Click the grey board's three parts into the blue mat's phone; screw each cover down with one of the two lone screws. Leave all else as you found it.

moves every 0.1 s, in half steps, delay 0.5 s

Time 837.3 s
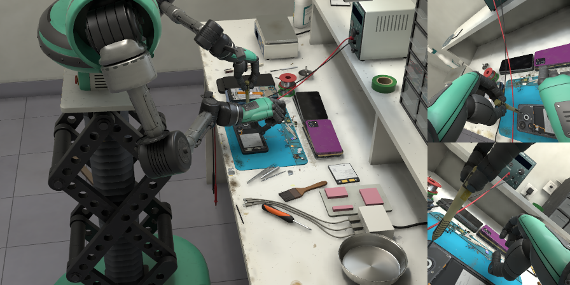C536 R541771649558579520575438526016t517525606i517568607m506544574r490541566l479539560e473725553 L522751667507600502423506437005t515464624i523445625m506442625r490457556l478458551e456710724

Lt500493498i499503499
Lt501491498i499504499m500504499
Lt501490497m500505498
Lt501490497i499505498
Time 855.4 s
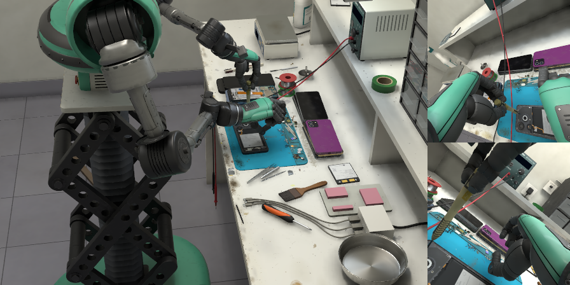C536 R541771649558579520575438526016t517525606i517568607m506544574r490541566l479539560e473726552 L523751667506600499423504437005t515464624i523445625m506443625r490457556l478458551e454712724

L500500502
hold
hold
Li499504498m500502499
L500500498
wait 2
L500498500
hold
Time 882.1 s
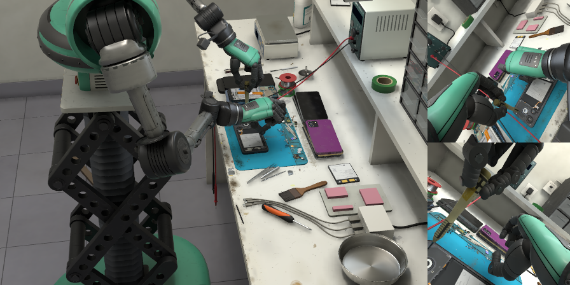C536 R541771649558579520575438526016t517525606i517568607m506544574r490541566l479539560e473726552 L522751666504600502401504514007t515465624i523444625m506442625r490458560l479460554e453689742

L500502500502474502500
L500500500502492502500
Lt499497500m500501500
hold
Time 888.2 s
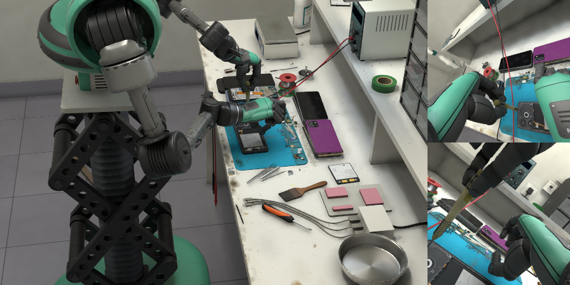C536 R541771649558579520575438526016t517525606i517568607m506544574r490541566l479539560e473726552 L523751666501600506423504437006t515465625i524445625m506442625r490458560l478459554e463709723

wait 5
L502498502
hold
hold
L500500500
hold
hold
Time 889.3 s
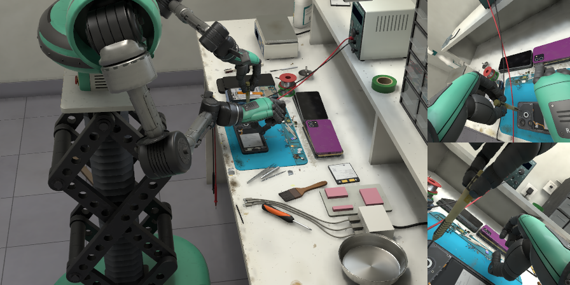C536 R541771649558579520575438526016t517525606i517568607m506544574r490541566l479539560e473726552 L523751666501600506423504437006t515465625i524445625m506442625r490458560l478459554e463709723

L498500498
hold
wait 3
L500500500t501495498m501501499
L500502500
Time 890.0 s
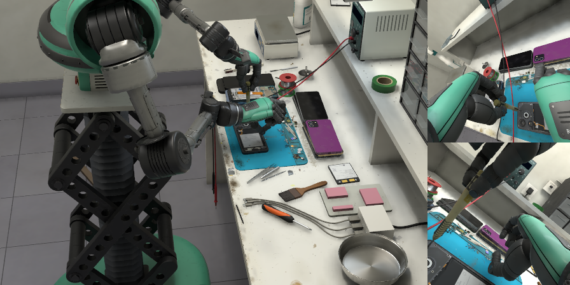C536 R541771649558579520575438526016t517525606i517568607m506544574r490541566l479539560e473726552 L523751666501600506423504437006t515465625i524445625m506442625r490458560l478459554e463709723

hold
Lt501494499i499503499m500503500
hold
Lr500500499l501500499
Lt501494498
L500500500t501496499m500502499
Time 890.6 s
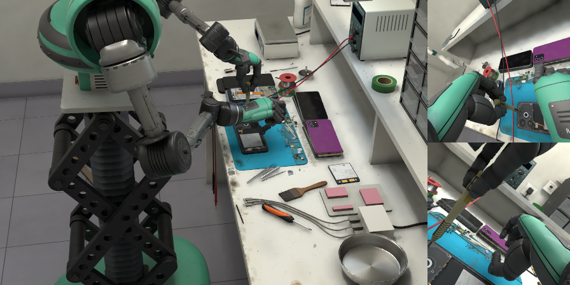C536 R541771649558579520575438526016t517525606i517568607m506544574r490541566l479539560e473726552 L523752666501600506423504437006t515464624i524444625m507442625r490458560l478459554e463709723

Ll500500501
L498502500r500500501
Li500502499
L500500500
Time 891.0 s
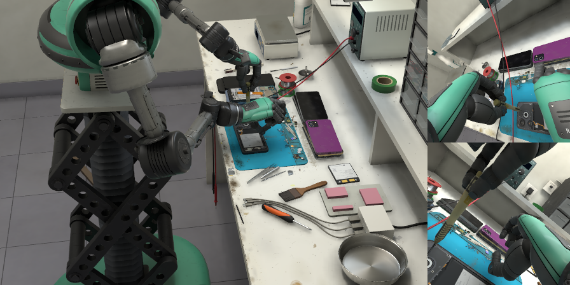C536 R541771649558579520575438526016t517525606i517568607m506544574r490541566l479539560e473726552 L523752666501600506423504437006t515464625i523444625m507442626r490458559l479459554e463709723

Lr500500501
hold
hold
L500498500
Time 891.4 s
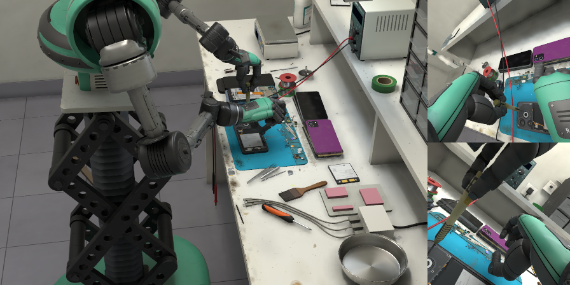C536 R541771649558579520575438526016t517525606i517568607m506544574r490541566l479539560e473726552 L523752666501600506423504437006t515464625i524444625m507442626r490458560l478459555e463709723

L500496500
L500496500
L500496500
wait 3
L498500506
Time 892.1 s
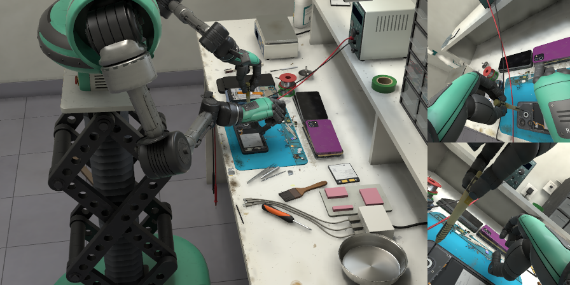C536 R541771649558579520575438526016t517525606i517568607m506544574r490541566l479539560e473726552 L523751666501600506423504437006t515464625i524444625m507442626r490458561l478459555e463709723

L496500510
hold
hold
hold
L498500502
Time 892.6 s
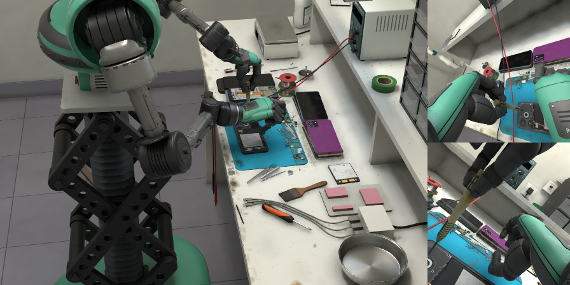C536 R541771649558579520575438526016t517525606i517568607m506544574r490541566l479539560e473726552 L523751666501600506423504437006t515464625i524444625m507442626r490458561l478459555e463709724

hold
L498498502
hold
hold
L500500500
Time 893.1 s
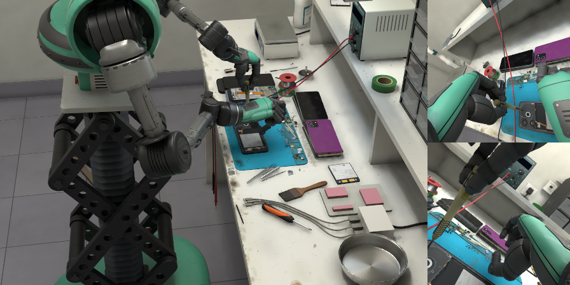C536 R541771649558579520575438526016t517525606i517568607m506544574r490541566l479539560e473726552 L522751667501600506423504437006t515464625i524444625m507442626r490458561l478459555e462708724

hold
hold
hold
hold
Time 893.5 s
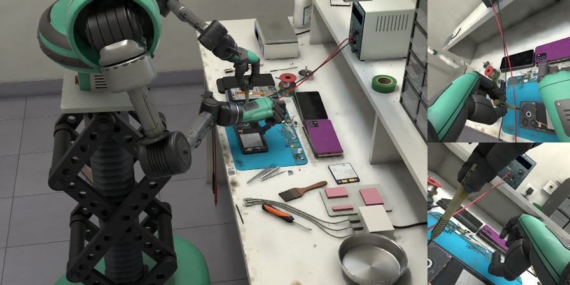C536 R541771649558579520575438526016t517525606i517568607m506544574r490541566l479539560e473726552 L522751668501600506423504437006t515464625i524444625m507442626r490458561l478459555e462708725

hold
Lm499503499
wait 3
L500500500
L500502500
hold
hold
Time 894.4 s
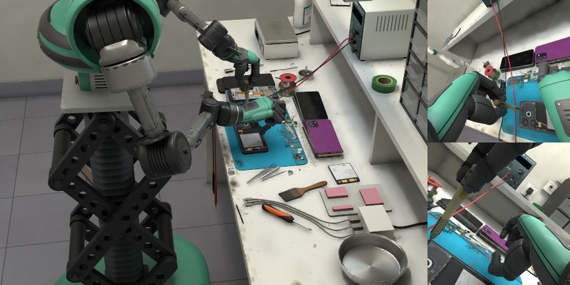C536 R541771649558579520575438526016t517525606i517568607m506544574r490541566l479539560e473726552 L522751668501600506423504437006t515464625i524444625m506442626r490458561l478459555e462708725

hold
L500500500
hold
hold
L500498500
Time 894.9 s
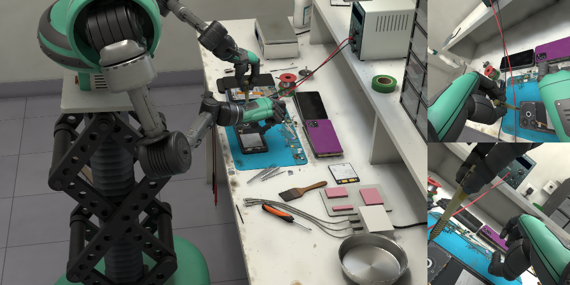C536 R541771649558579520575438526016t517525606i517568607m506544574r490541566l479539560e473726552 L522752668501600506423504437006t515464625i524444625m506442626r490458561l478459555e462708725

L500494498
hold
L502498496
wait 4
Lt500495499i499502500
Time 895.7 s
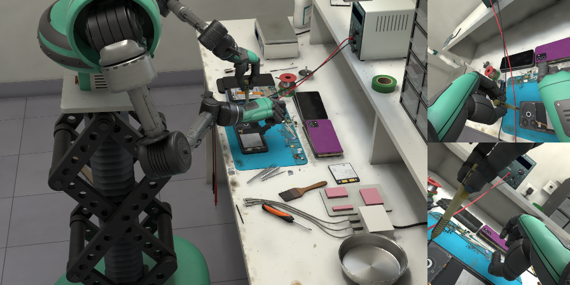C536 R541771649558579520575438526016t517525606i517568607m506544574r490541566l479539560e473726552 L522751667501600506423504437006t515464625i524444625m506442626r490458561l478459555e462708724

hold
hold
Lt499496498
Lt499497499i500502499m501502499l501501501
Lt499498499i500501499m501501499r500501501
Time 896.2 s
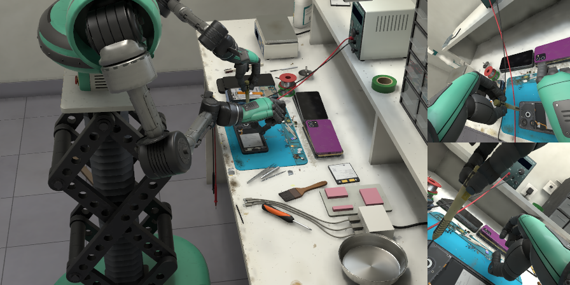C536 R541771649558579520575438526016t517525606i517568607m506544574r490541566l479539560e473726552 L522751667501600506423504437006t515464625i524444625m506442626r490458561l478459555e462708724

Lt500497499r500501502l501501502
Lt500495499m500502499l500500501
Li499502500r499500500
Lm499503499r500499499l500499499
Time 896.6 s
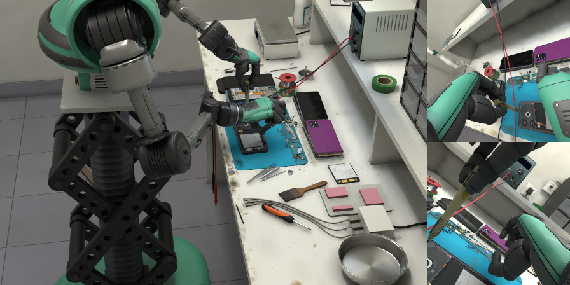C536 R541771649558579520575438526016t517525606i517568607m506544574r490541566l479539560e473726552 L522751667501600506423504437006t515465624i524444626m506442626r490458561l478460555e462708724

Lt501496499
Lr500500499
Lt501497499m500502499
Lt500497499i500501499
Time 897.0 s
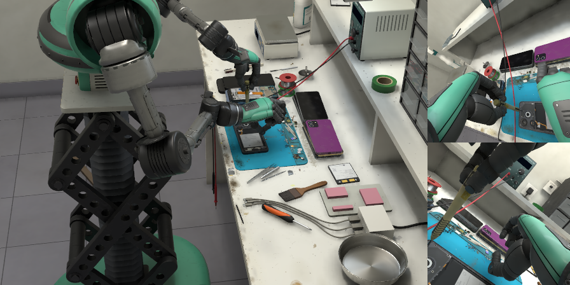C536 R541771649558579520575438526016t517525606i517568607m506544574r490541566l479539560e473726552 L522751667501600506423504437007t515464625i524444625m507442626r490459562l479460556e462708724

Lr500500501l500501501
hold
Lt500496499i500502500
Lt500495499m500503499r500500499l501500499
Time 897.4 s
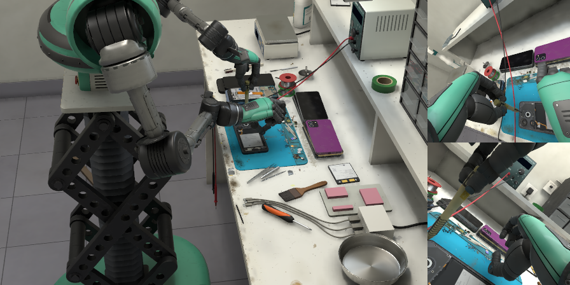C536 R541771649558579520575438526016t517525606i517568607m506544574r490541566l479539560e473726552 L522751667501600506423504437006t515464625i523444626m506442625r490459561l479460556e462708724

hold
Li499503499
hold
Lt500497499i499502499m500502499
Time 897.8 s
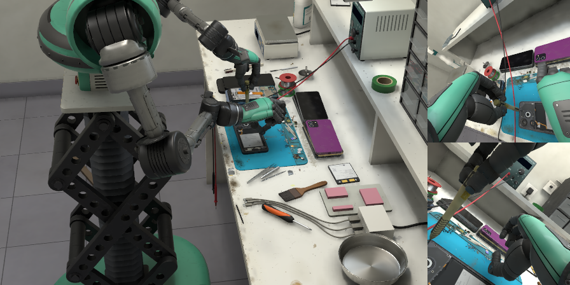C536 R541771649558579520575438526016t517525606i517568607m506544574r490541566l479539560e473726552 L522751667501600506423504437007t515464625i524444625m506442625r490459562l478461556e462708724

Lt500498499i500501499r500500501l500500501
Lm500501499
Lr500500502
Lt500495499m500502499r500500501
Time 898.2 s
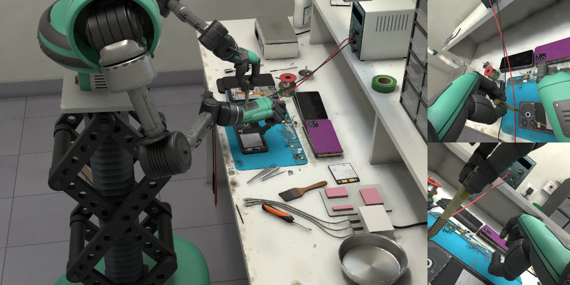C536 R541771649558579520575438526016t517525606i517568607m506544574r490541566l479539560e473726552 L522751667501600506423504437006t515464625i524444626m506442625r490459561l479461555e462708724

Li499502500r500500499
Ll500499499
Lm500503499
hold
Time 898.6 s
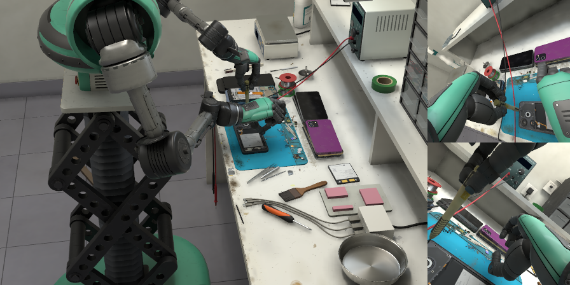C536 R541771649558579520575438526016t517525606i517568607m506544574r490541566l479539560e473726552 L522751667501600506423504437007t515465625i524444625m506442625r490459562l479461556e462708724

hold
L504498502494500498500t501496499m500502499
L508498502490500498500
L504498502492500500500t501497499
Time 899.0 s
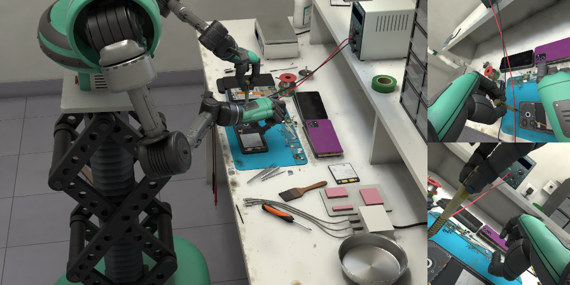C536 R541771649558579520575438526016t517525606i517568607m506544574r490541566l479539560e473726552 L522751667501600506423504437006t515464625i523444626m506442625r490459561l478460555e462708724

L502500502496500500500l501501501
Lt500497499r500500501
Lt500496499
Lt500495499
Lr500500499l500499499
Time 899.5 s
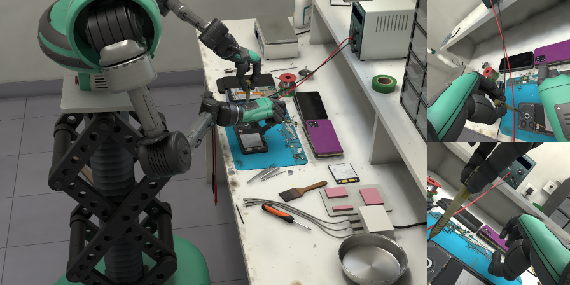C536 R541771649558579520575438526016t517525606i517568607m506544574r490541566l479539560e473726552 L523751667502600501423502437006t515464625i523444626m506442625r490459561l478460555e461708726

hold
hold
Lt500496499i500502499
Lt500497499
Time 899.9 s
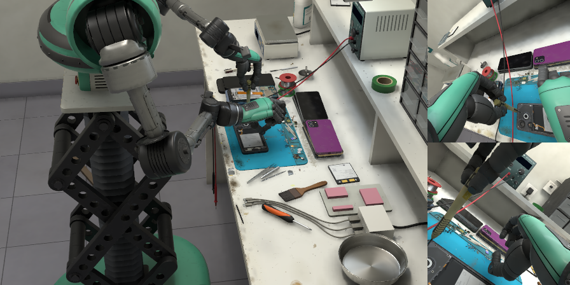C536 R541771649558579520575438526016t517525606i517568607m506544574r490541566l479539560e473726552 L523751667502600500423502437007t515465625i523444626m506442625r490459562l479461556e461708726

Lm500501500r500500501
Ll500501501
Lt501495498m500502499
hold
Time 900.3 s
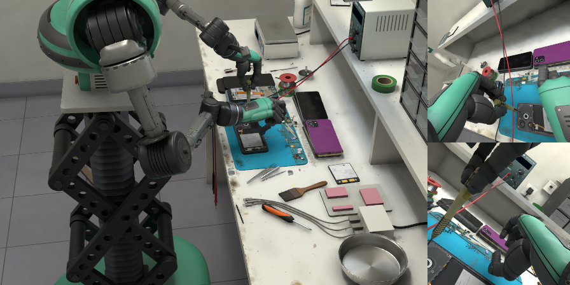C536 R541771649558579520575438526016t517525606i517568607m506544574r490541566l479539560e473726552 L523751667502600500423502437006t515464625i523444626m506442625r490459561l478460555e461708726

Lm500503499r500500499l501500499
Li499503499l501499499
Lt500496499
hold
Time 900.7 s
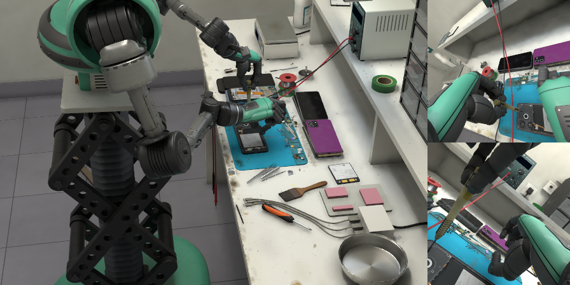C536 R541771649558579520575438526016t517525606i517568607m506544574r490541566l479539560e473726552 L523751667502600500423502437007t515464624i524444625m506442626r490459562l478460556e461708726

hold
hold
hold
hold
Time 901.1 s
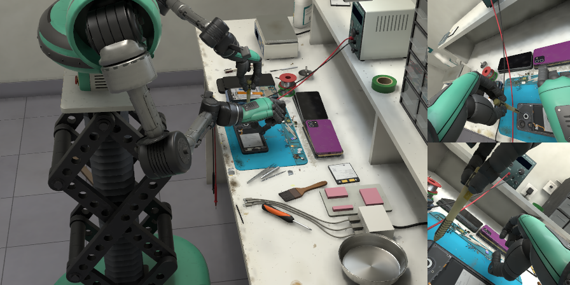C536 R541771649558579520575438526016t517525606i517568607m506544574r490541566l479539560e473726552 L523751667502600500423502437006t515464624i524444625m506442625r490459561l479460555e461708726

L498498498506500498500
L496498496510500496500
hold
L500500498502500498500
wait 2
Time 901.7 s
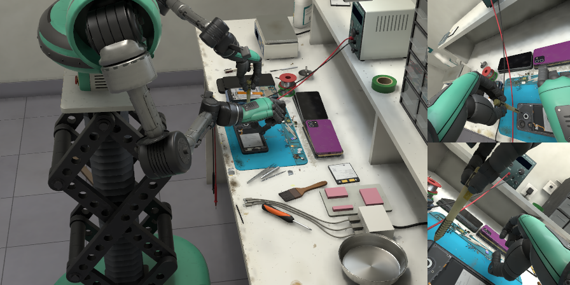C536 R541771649558579520575438526016t517525606i517568607m506544574r490541566l479539560e473726552 L523751667502600501423502437006t515464624i524444625m506442625r490459561l479460555e461708725

hold
L498500500
hold
hold
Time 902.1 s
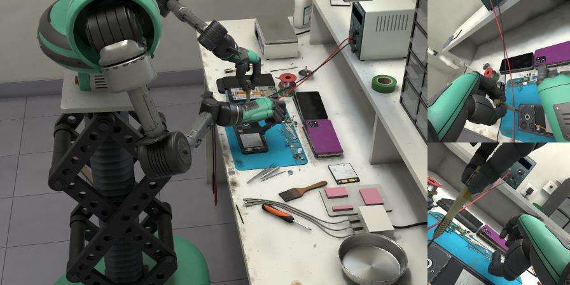C536 R541771649558579520575438526016t517525606i517568607m506544574r490541566l479539560e473726552 L523751667504600505423506437006t515464624i524444625m506442625r490459561l479460555e462708724

hold
hold
L502500502
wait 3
L498498498
hold
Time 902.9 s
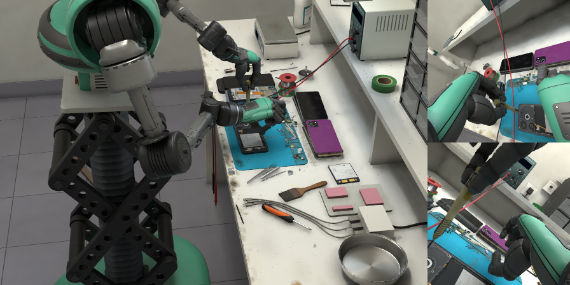C536 R541771649558579520575438526016t517525606i517568607m506544574r490541566l479539560e473726552 L523751667504600505423506437006t515464624i524444625m506442625r490459561l479460555e462708725

hold
hold
L500500500
hold
hold
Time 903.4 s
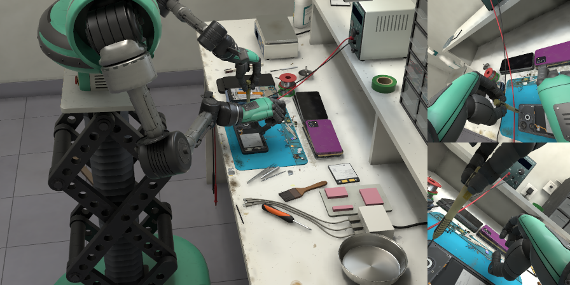C536 R541771649558579520575438526016t517525606i517568607m506544574r490541566l479539560e473726552 L523751667504600505423506437006t515464624i524444625m506442625r490459561l479460555e462708725

hold
hold
hold
L500500502
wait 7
L500500500
L500502500
hold
L500502500
hold
hold
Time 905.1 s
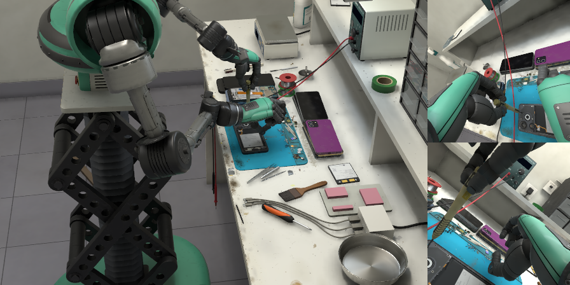C536 R541771649558579520575438526016t517525606i517568607m506544574r490541566l479539560e473726552 L523751667504600505423506437006t515464624i524444625m506442625r490459561l479460555e461708725

hold
hold
hold
hold
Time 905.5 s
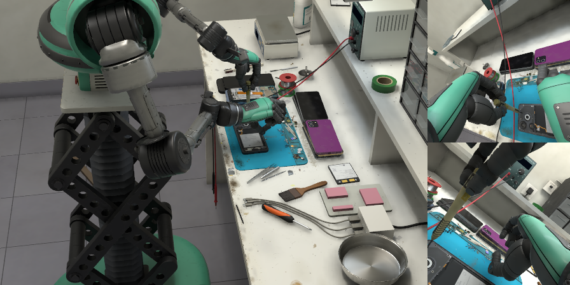C536 R541771649558579520575438526016t517525606i517568607m506544574r490541566l479539560e473726552 L523752667504600505423506437006t515464624i524444625m506442625r490459561l479460555e461708725

L500496500e508494500
L500494500
L500496498
L500498498
hold
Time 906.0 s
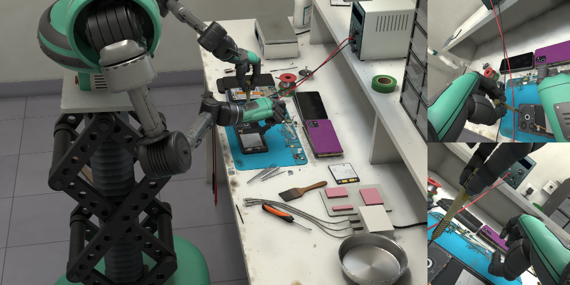C536 R541771649558579520575438526016t517525606i517568607m506544574r490541566l479539560e473726552 L523752667504600505423506437006t515464624i524444625m506442625r490459561l479460555e461708725

L500500500
hold
hold
hold
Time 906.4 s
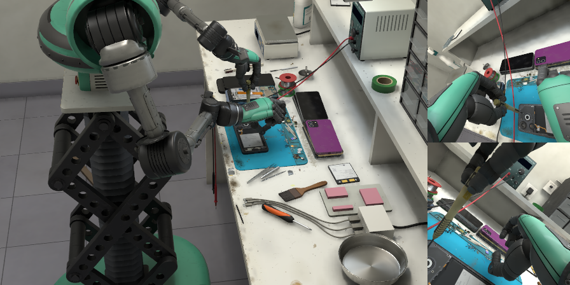C536 R541771649558579520575438526016t517525606i517568607m506544574r490541566l479539560e473726552 L523751667504600505423506437006t515464624i524444625m506442625r490459561l479460555e462708725

hold
hold
hold
L498500500
hold
hold
hold
L500498502
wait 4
L500500498
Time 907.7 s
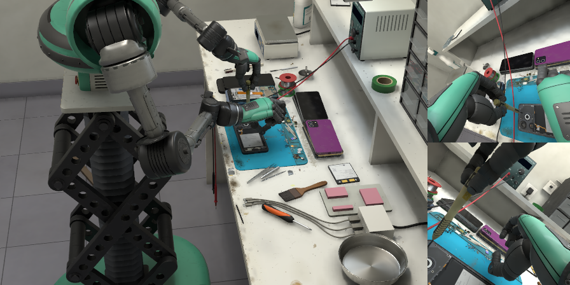C536 R541771649558579520575438526016t517525606i517568607m506544574r490541566l479539560e473726552 L523751667504600505423506437006t515464624i524444625m506442625r490459561l479460555e462708725

hold
hold
hold
hold
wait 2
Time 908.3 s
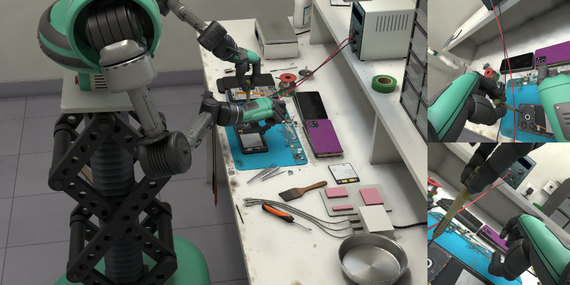C536 R541771649558579520575438526016t517525606i517568607m506544574r490541566l479539560e473726552 L523751667504600505423506437006t515464624i524444625m506442625r490459561l479460555e462708725

L502500500
L502502500
L500502500
L498502500
hold
hold
L500502500
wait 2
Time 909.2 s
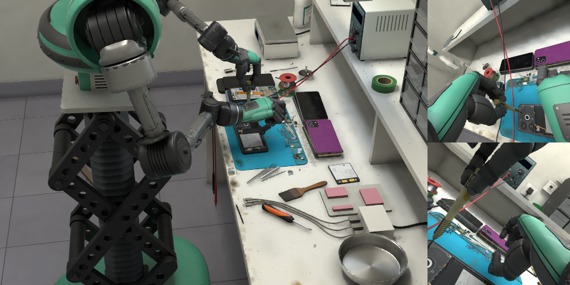C536 R541771649558579520575438526016t517525606i517568607m506544574r490541566l479539560e473726552 L523751667504600505423506437006t515464624i524444625m506442625r490459561l479460555e462708725

hold
hold
hold
hold
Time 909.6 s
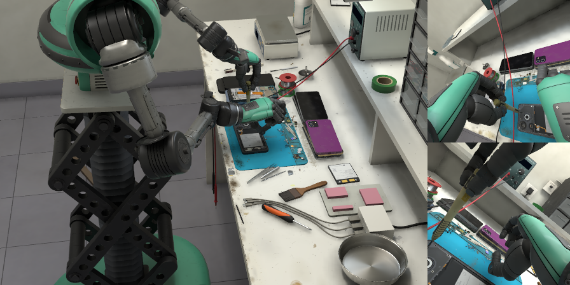C536 R541771649558579520575438526016t517525606i517568607m506544574r490541566l479539560e473726552 L523752667504600505423506437006t515464624i524444625m506442625r490459561l479460555e462708725

hold
hold
hold
hold
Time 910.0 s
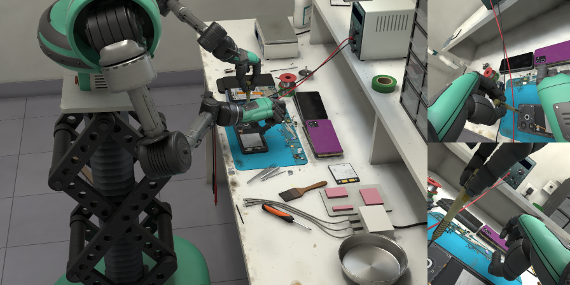C536 R541771649558579520575438526016t517525606i517568607m506544574r490541566l479539560e473726552 L523752667504600505423506437006t515464624i524444625m506442625r490459561l479460555e462708725

hold
hold
hold
hold
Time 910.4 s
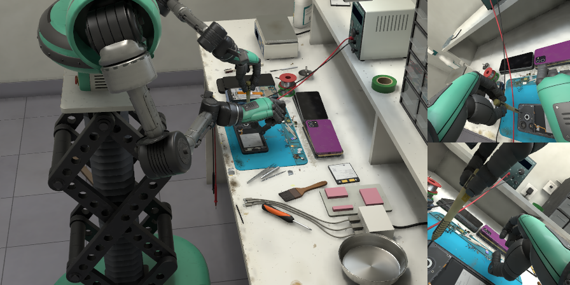C536 R541771649558579520575438526016t517525606i517568607m506544574r490541566l479539560e473726552 L523752667504600505423506437006t515464624i524444625m506442625r490459561l479460555e462708725

Lm500503498
L500500500500516500500t501494499i499504499m500504498r500499499l500500499
L500500502500538500500t501493498r500499498l500500498
L500502502502564500500t501492498
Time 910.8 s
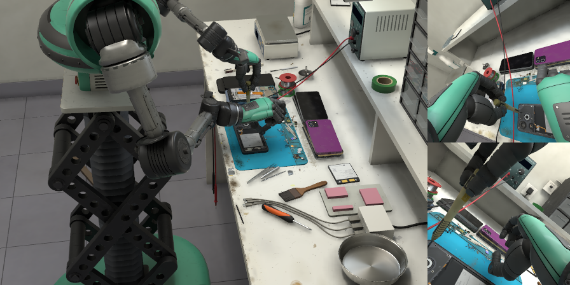C536 R541771649558579520575438526016t517525606i517568607m506544574r490541566l479539560e473726552 L523752667504600505423506437006t515464624i524444625m506442625r490459561l479460555e462708725

L500502502502584500500i499504498m500504498r499499497l500499498
L498500502500596502500t501492498i499505498l500499498
L496502502500600502500r500499498
L498500502500586500500r500499498
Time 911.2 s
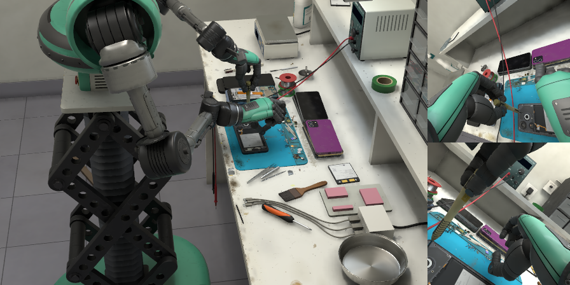C536 R541771649558579520575438526016t517525606i517568607m506544574r490541566l479539560e473726552 L523752667505600504415506447006t515464624i523445625m506443625r490459560l479460554e460705728

L500502502498568500500
L502502500498542500500
hold
hold
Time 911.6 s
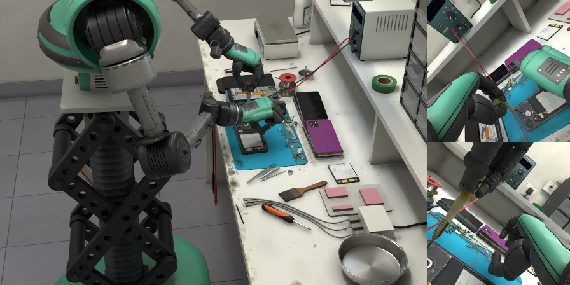C536 R541771649558579520575438526016t517525606i517568607m506544574r490541566l479539560e473726552 L523752667506600502401506512005t515464624i523445625m506443625r490458557l478459552e452690742

hold
hold
hold
L500502502500500500500
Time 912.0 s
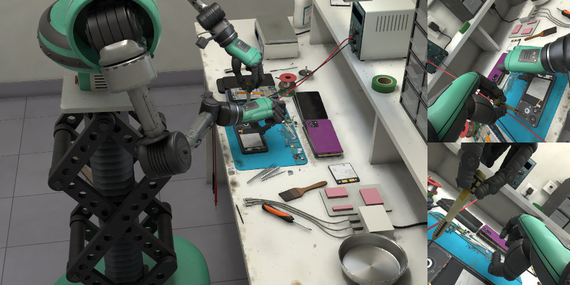C536 R541771649558579520575438526016t517525606i517568607m506544574r490541566l479539560e473726552 L523752667506600500410506543005t515464624i523445625m506443625r490457556l478459552e450683745

hold
L500502500500506500500
L500502500500524500500
L502502502500546502500
L502504504502566502500t501493498i499504499m500503499r500500501
